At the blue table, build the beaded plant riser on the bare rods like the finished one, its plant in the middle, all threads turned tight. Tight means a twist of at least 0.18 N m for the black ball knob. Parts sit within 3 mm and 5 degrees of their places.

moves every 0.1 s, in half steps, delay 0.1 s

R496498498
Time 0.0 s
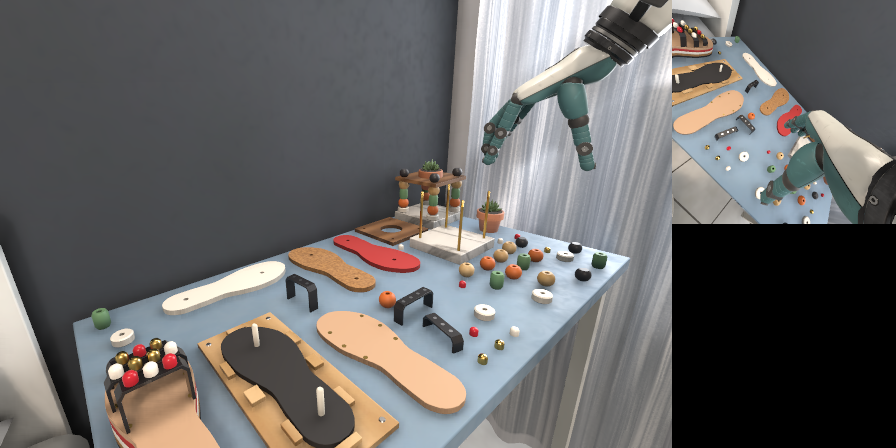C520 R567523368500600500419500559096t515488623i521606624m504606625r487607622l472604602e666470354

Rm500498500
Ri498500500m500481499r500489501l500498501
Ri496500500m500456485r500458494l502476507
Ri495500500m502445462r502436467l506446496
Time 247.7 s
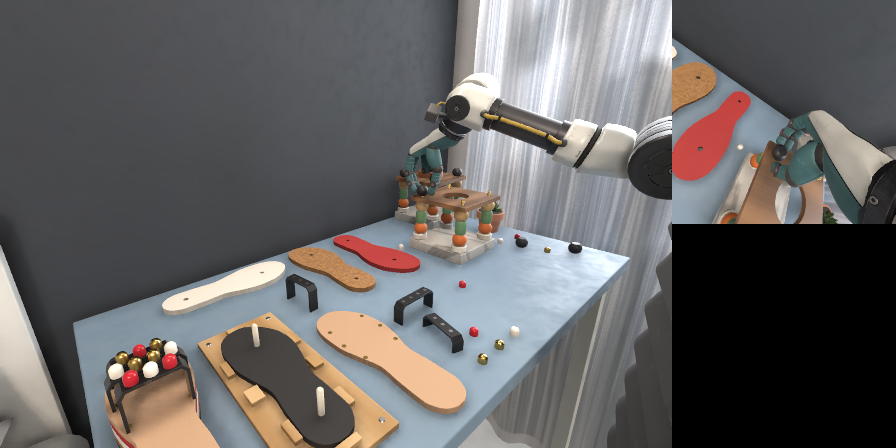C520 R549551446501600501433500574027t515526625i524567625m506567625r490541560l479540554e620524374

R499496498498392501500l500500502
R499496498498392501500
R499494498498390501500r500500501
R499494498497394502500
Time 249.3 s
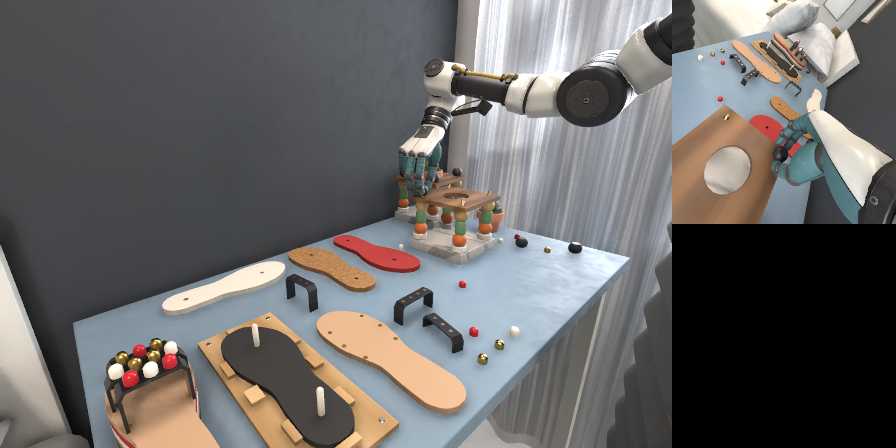C520 R549550446500600500427500431023t515528625i524566626m506566626r490540566l479539559e606501398

R503498498502584499500t502515495i499494497m500494497r500500497l500500497
R502498496500598500500t502516495l501500497
R502496496500604500500i499493498m500493497
R499496496500608500500t503516495i498491498m499490496r500500497l501501498
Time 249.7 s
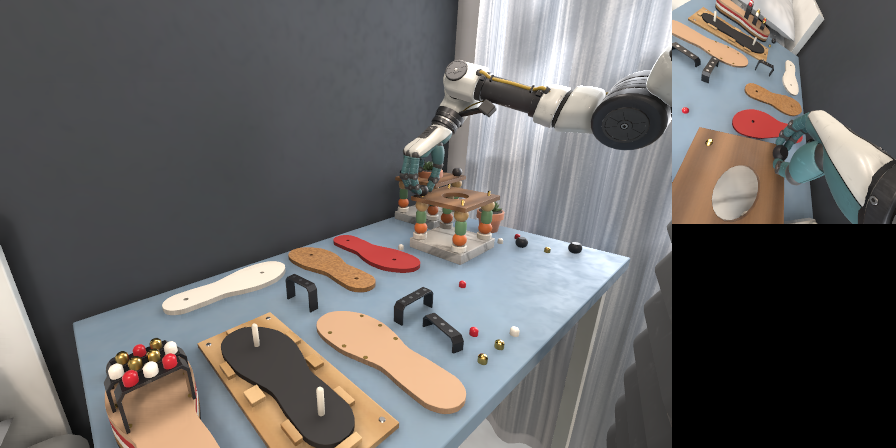C520 R549550446501600500405501467019t514531624i524565625m506565625r491540564l479539558e621511393

R498496497501610502500t503520493i498489497m499488495l500500498
R499496498501610502500r500500497l500500498
R499498498502610499500i498489496m500490496r500500497l500500498
R499498498502614499500t503518494i498490497m500492497l500501498
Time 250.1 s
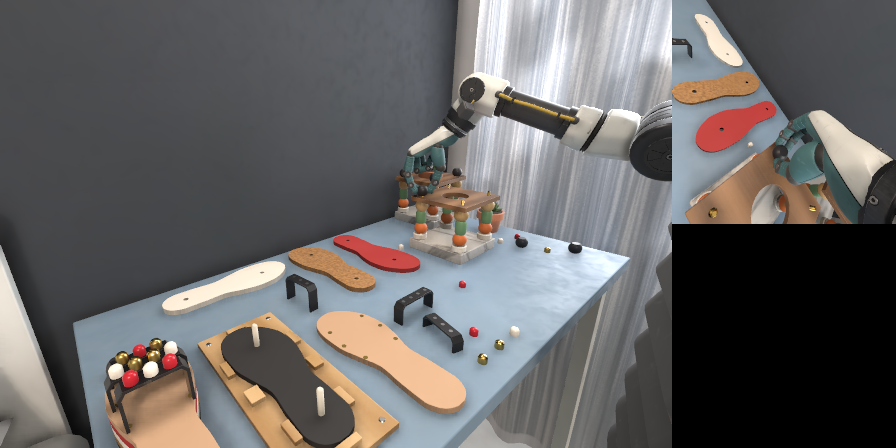C520 R549550446500600500413500550017t514532624i524564625m505564624r491540561l479539555e625521380

R500498500502618499500t503517495r499501497l500501498
R502498499500620497500t503516495i498492498m500493498l500501498
R500498500500620497500t502515496m500494498
R500498500500620497500t501513496i498492498m500495498r500501499l500501499
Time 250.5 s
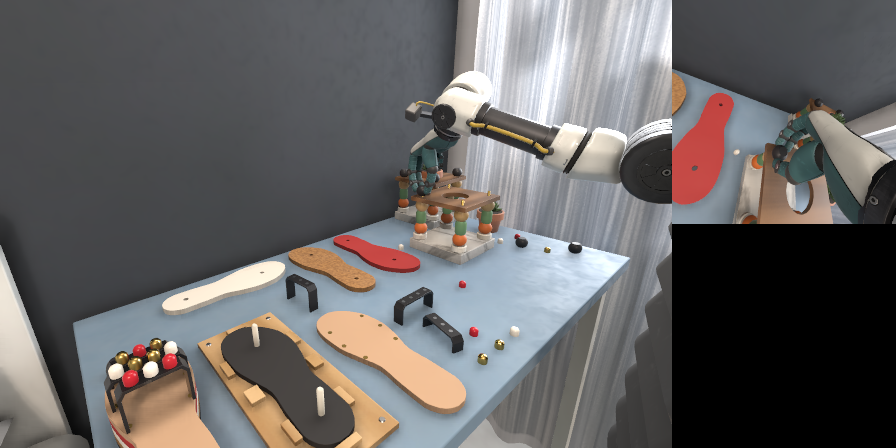C520 R549550446499600500478500597017t515531624i524564625m506563624r490541557l479541552e609524367

R502498499502620499500t501512496i499494498m500496498
R502498499502618499500t501511497i499495499m501497499r500502499
R502498499500616500500t501510497
R503496498499596498500t502514496i498494498m500496499
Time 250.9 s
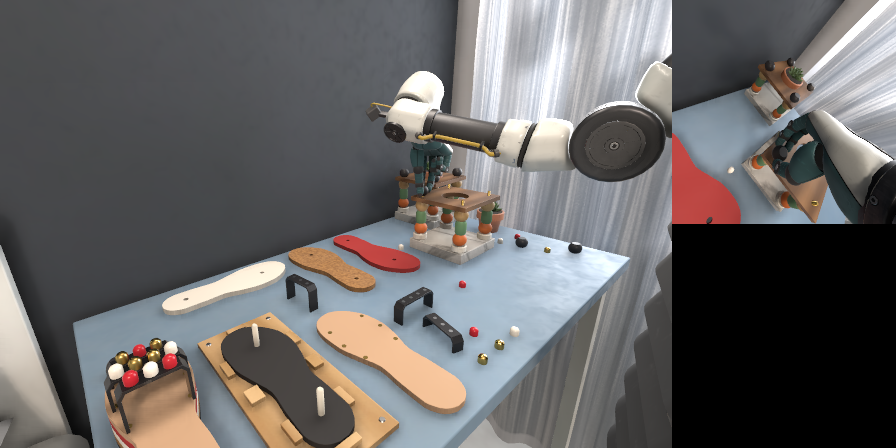C520 R549551446499600500558500581018t515530624i524563625m506563624r490542556l478542551e590515369

R503496498499556498500
Rt502513497i499495499m500496499
Ri499495499
hold
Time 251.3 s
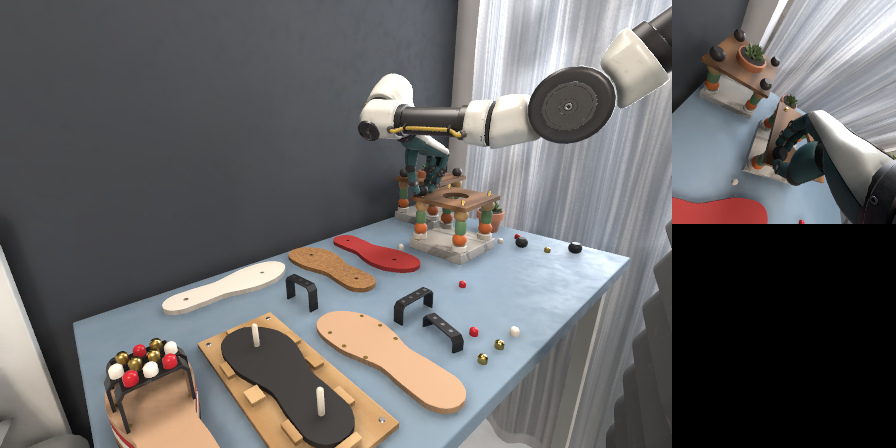C520 R549550446500600500588500547018t514530624i524563625m506563625r490543556l478542551e581505375

Rt502511497i499496499m500497499
R503498498500498500500t501506498i499498499m500499499
R503498498500494500500t500501500i500499500m499500500
R503498498501474502500t500498500i500502500m500502500
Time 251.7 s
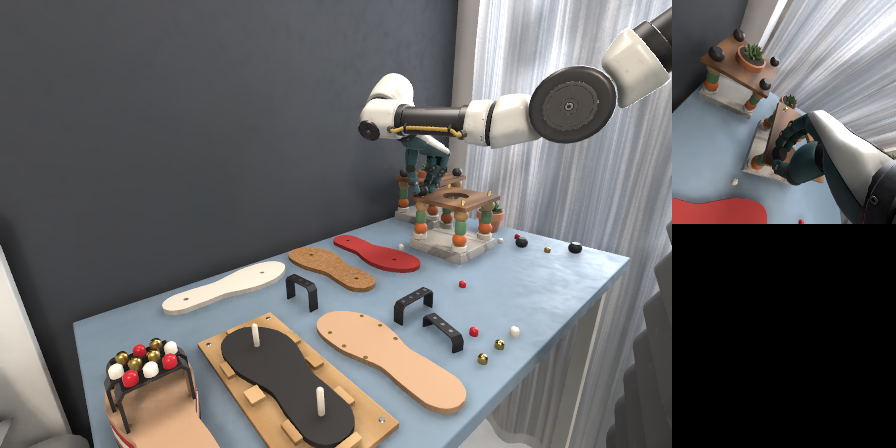C520 R549550446500600500588500548019t515529624i524564625m506563625r490543556l478542551e581505375

R502498499500434503500t500497500i500504500m500505500
R502500499498398501500i500504500
R503498498500384500500m500502500
R500496497503382500500
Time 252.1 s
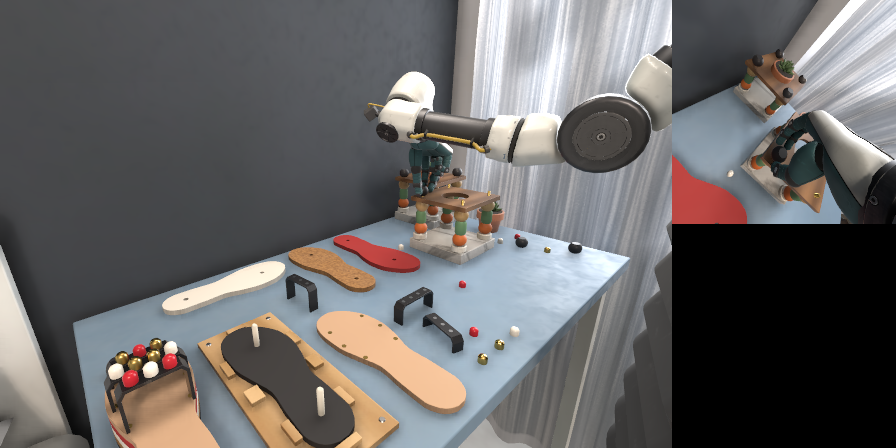C520 R549551446500600499553501585027t515526625i524567625m506567625r490543556l478542551e589514369

R500496497501382502500r500499502l500499501
R499496498501382502500r500497503l500499504
R499496498501380502500m500501500r500498506l500499503
R499496498501380502500r500499504l501499505
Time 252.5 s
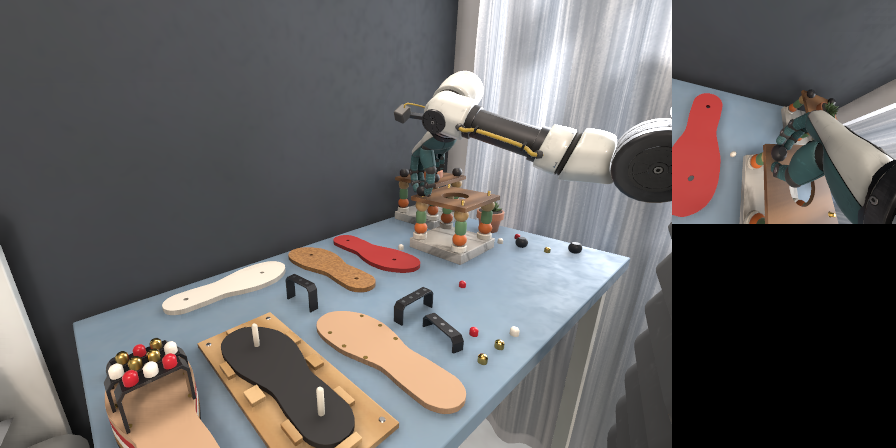C520 R549551446501600500473500596027t515526624i524568625m506567625r490541558l478541553e608524367

R500494497500382503500r500500503l501499504
R500494497498384501500r500500502l501499504
R499494496498390501500r500500502l500500502
R498496497498390501500r500500502
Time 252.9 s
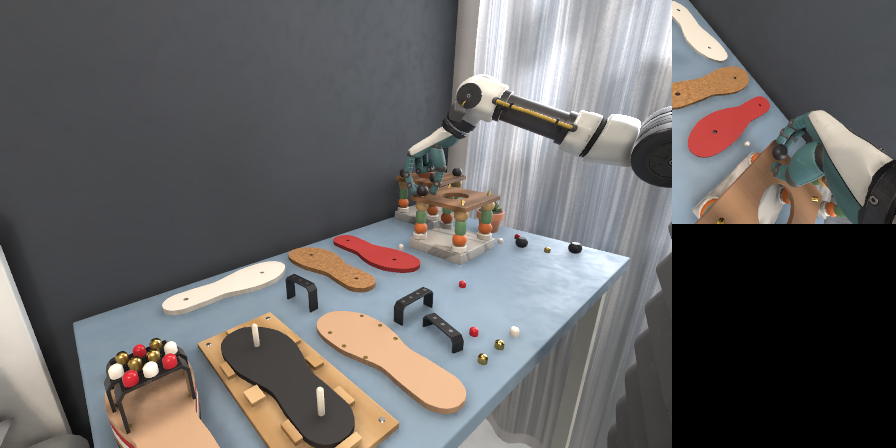C520 R550551446501600501411501546027t515526624i524568626m506568625r490540563l479539558e624521379

R499494498498390501500r500500502l500500501
R499494498498392501500r500500502
R499494498497396502500
R499494498497404502500
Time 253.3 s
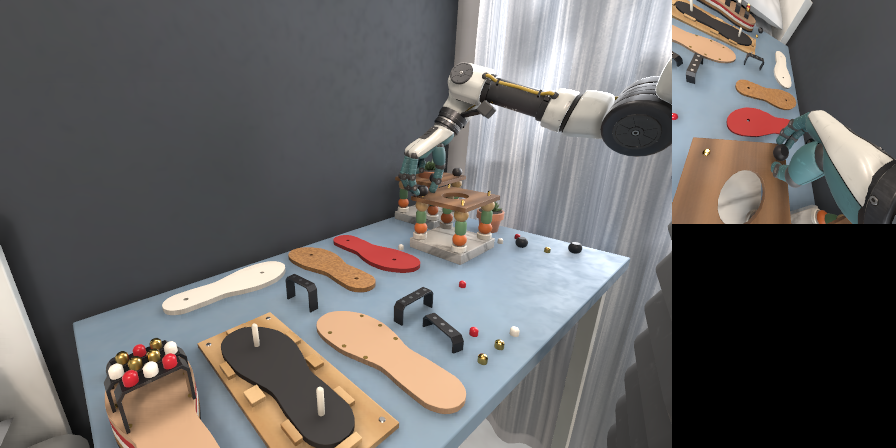C520 R549551446501600501402501480028t515526624i524568626m506568625r490540565l478539559e621512392

R498494497498418501500
R499494496501450502500
R501494494
hold
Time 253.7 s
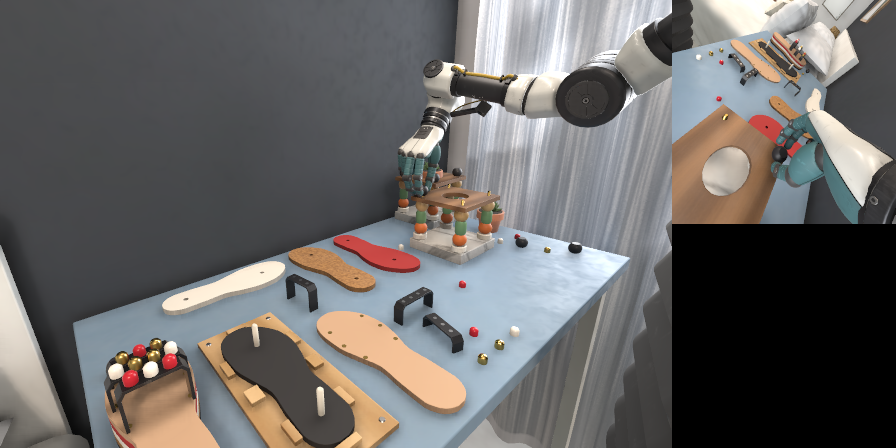C520 R549551446500600500428500431028t515526624i524568626m506568625r490540566l479539559e606501398

R503496498500500500500
hold
hold
R499496496
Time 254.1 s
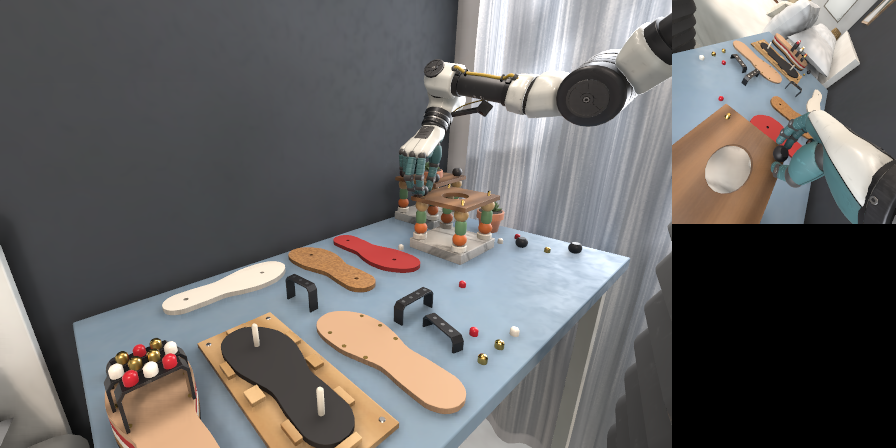C520 R549551446500600500428500430028t515526624i524568625m506568625r490540566l479539559e606500398

hold
Rt500505500i500495500m500496501
R502496496500504500500
R500496497500516500500m500496500
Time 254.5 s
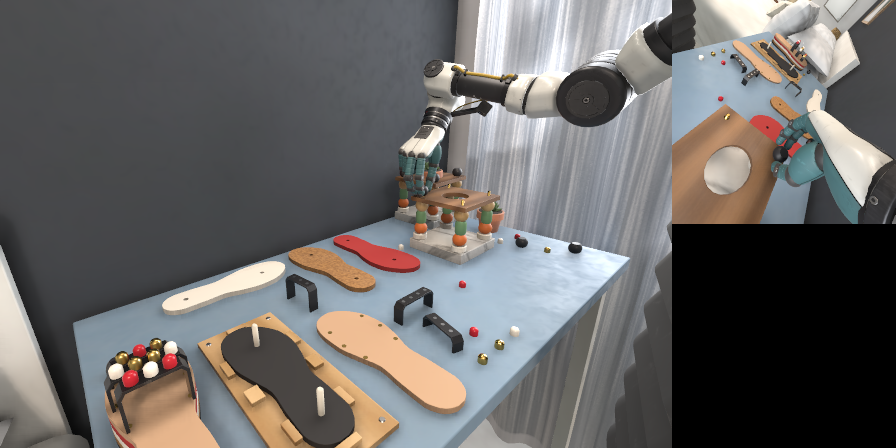C520 R549551446500600500428500431024t515527625i524566626m506566625r490540566l479539559e606501398

R502496499502548499500t501506498i499498499
R502496499502578499500t501513496i499495498m500495497r500500497l500500497
R502498496500596500500t502516495i498493498m500493497l501500497
R500496497500604500500t502516495i498491497m500492496r500500497
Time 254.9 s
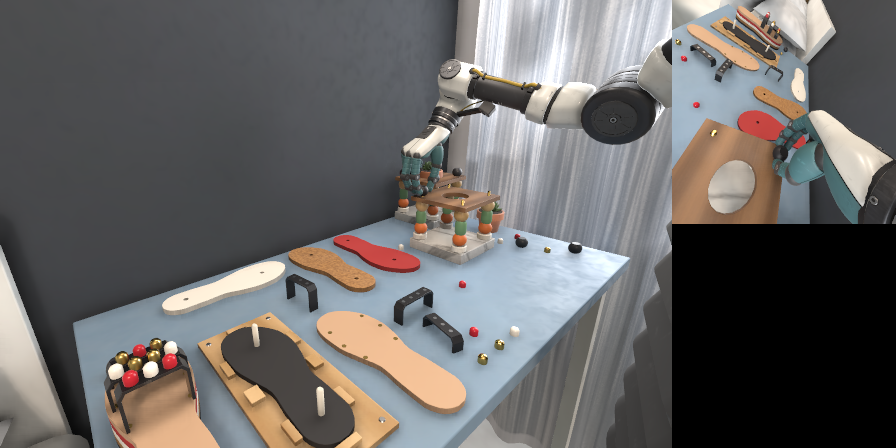C520 R549551446501600501407501463019t515531624i524564625m506565625r490540564l478539558e615507395

R500496497500608500500t503520493i498489496m500489495r500500497l501501498
R500496497501608502500i498488496l501500498
R500496497501610502500m499490496r500500497l500500498
R499496498500614500500r500500497l500500498
